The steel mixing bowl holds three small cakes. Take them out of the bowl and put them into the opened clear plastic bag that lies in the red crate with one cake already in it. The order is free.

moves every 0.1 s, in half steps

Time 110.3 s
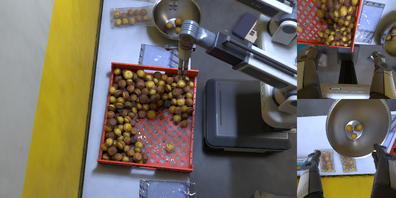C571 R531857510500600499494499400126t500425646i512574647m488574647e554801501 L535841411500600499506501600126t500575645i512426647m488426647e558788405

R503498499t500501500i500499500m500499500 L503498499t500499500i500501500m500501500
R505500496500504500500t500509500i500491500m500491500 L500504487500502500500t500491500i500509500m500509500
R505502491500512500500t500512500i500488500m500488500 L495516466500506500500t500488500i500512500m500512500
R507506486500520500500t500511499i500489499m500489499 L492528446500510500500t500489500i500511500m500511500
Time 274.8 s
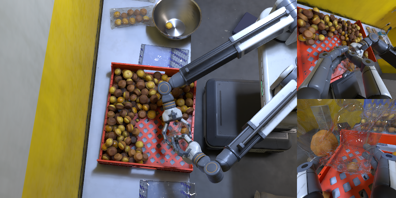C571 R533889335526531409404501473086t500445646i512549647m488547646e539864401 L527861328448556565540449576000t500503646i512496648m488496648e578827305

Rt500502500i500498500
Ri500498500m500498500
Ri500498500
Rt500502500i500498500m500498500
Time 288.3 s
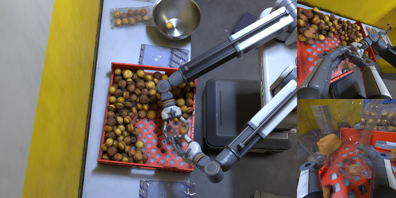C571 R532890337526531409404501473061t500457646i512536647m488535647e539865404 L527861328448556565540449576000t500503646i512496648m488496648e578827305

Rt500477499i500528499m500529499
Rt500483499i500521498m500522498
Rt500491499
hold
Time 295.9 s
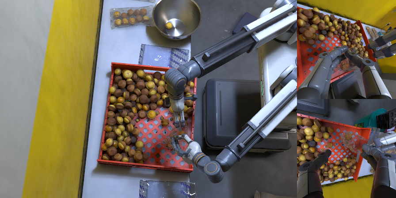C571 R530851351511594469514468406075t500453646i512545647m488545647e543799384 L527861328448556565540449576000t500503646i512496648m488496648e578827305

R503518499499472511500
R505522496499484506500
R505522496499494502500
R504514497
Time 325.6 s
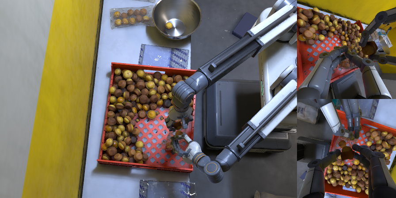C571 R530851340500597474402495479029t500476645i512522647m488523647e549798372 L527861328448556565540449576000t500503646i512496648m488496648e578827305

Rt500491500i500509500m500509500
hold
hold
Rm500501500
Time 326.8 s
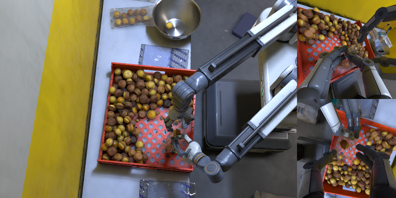C571 R530851340500597474402495479046t500467645i512531647m488531647e549798372 L527861328448556565540449576000t500503646i512496648m488496648e578827305

hold
hold
hold
hold
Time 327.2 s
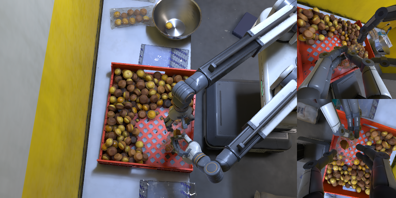C571 R530851340500597474402495479046t500467645i512531647m488531647e549798372 L527861328448556565540449576000t500503646i512496648m488496648e578827305

hold
hold
hold
hold
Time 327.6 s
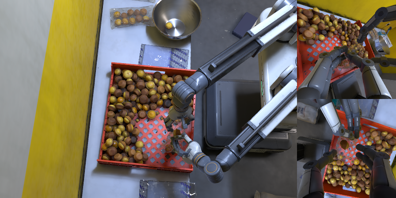C571 R530851340500597474402495479046t500467645i512531647m488531647e549798372 L527861328448556565540449576000t500503646i512496648m488496648e578827305

hold
hold
hold
R500476518500496500500t500497500i500503500m500503500
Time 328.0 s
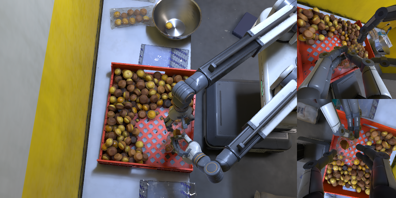C571 R530851340500597474402495479046t500467645i512531647m488531647e549798372 L527861328448556565540449576000t500503646i512496648m488496648e578827305

R497456539502492501500
R496460572502490501500t500498500m500502500
R496480599504486502500
R494492614504484502500
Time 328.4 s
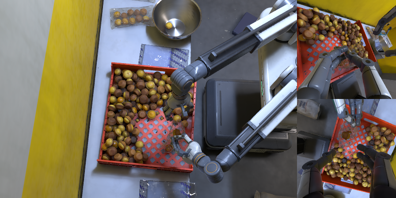C571 R529845354501597475404494471051t500465645i512534647m488534647e548792383 L527861328448556565540449576000t500503646i512496648m488496648e578827305

R494498614504482502500
R496502615504480502500
R497504614505478503500
R499508614505478503500
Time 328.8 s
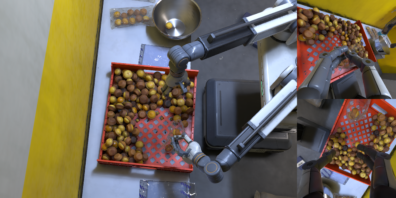C571 R528845375503597477409493459051t500465645i512534647m488534647e547793403 L527861328448556565540449576000t500503646i512496648m488496648e578827305

R499510614505476503500
R502512614505474503500
R502512614505474503500
R502512614505474503500
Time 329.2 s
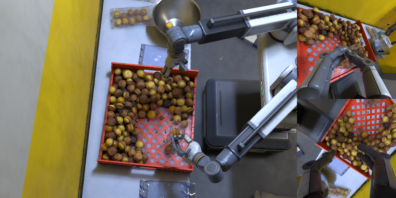C571 R528848402504598482419492441051t500465645i512534647m488534647e548795422 L527861328448556565540449576000t500503646i512496648m488496648e578827305

R502512614507474504500
R502514612507472504500
R502514612507472504500
R502512614505474503500
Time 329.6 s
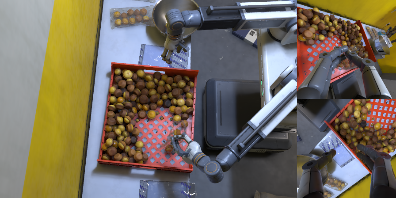C571 R528852426505599486433493426051t500465645i512534647m488534647e549798439 L527861328448556565540449576000t500503646i512496648m488496648e578827305

R502512614505474503500
R502514612505472503500
R502514612506472505500
R502514614506474505500
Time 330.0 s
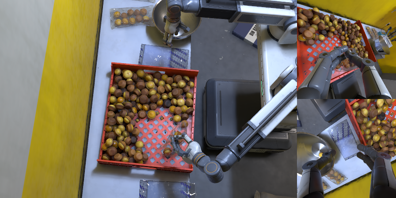C571 R528855450504599490449494414051t500465645i512534647m488534647e550801457 L527861328448556565540449576000t500503646i512496648m488496648e578827305

R502514612507474504500
R502516612505474503500
R502520612505474503500
R503532607507474504500
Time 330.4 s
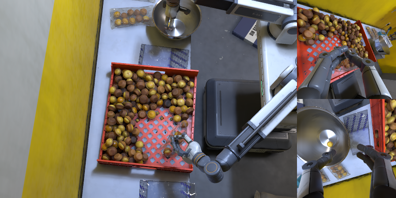C571 R528859474503600494467496406051t500465645i512534647m488534647e550804475 L527861328448556565540449576000t500503646i512496648m488496648e578827305

R503548598507474504500
R504568583505476503500
R505582568505480503500
R504594549504484502500
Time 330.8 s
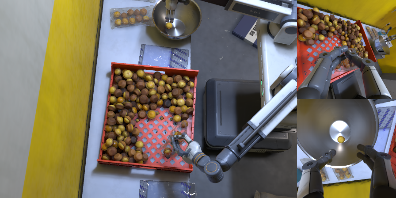C571 R528871491502600498482498402051t500465645i512534647m488534647e551815488 L527861328448556565540449576000t500503646i512496648m488496648e578827305

R503598533503488504500
R503584520503492504500
R505562512502494501500
R502534505
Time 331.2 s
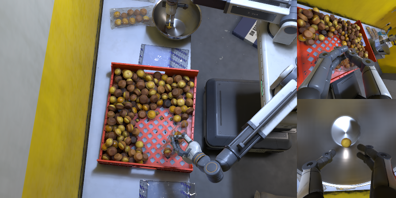C571 R528890498500600500490500401051t500465645i512534647m488534647e552830491 L527861328448556565540449576000t500503646i512496648m488496648e578827305

hold
hold
hold
hold
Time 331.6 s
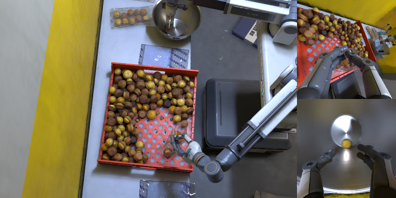C571 R528893498500600500491500400051t500465645i512534647m488534647e552832491 L527861328448556565540449576000t500503646i512496648m488496648e578827305

hold
R501498498
hold
hold
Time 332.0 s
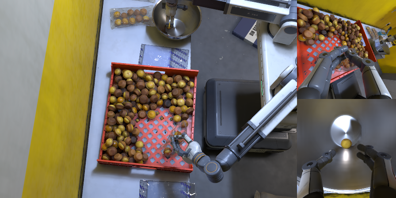C571 R528893498500600500491500400051t500465645i512534647m488534647e552832491 L527861328448556565540449576000t500503646i512496648m488496648e578827305

hold
hold
hold
hold
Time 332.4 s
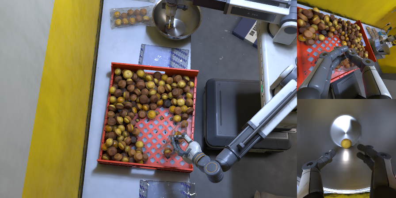C571 R528893498500600500491500400051t500465645i512534647m488534647e552832491 L527861328448556565540449576000t500503646i512496648m488496648e578827305

R504518502499490502500t500501500i500499500m500499500
R504538502499482502500t500502500i500498500m500498500
R503550504500480500500t500501500i500499500m500499500
R503550504502482501500t500502500i500498500m500498500
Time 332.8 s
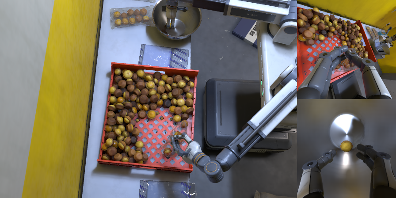C571 R528899498500600500499500400049t500466645i512533647m488533647e552837491 L527861328448556565540449576000t500503646i512496648m488496648e578827305

R504548502500488500500t500501500i500499500m500499500
R503540499
R502522501
hold
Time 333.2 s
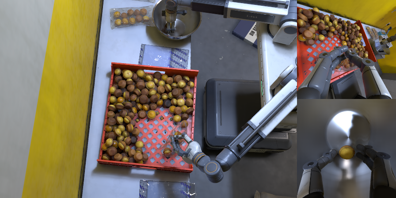C571 R529909498500600500506500400047t500467646i512532647m488532647e552844492 L527861328448556565540449576000t500503646i512496648m488496648e578827305

hold
hold
hold
Rt500505500i500495500m500495500
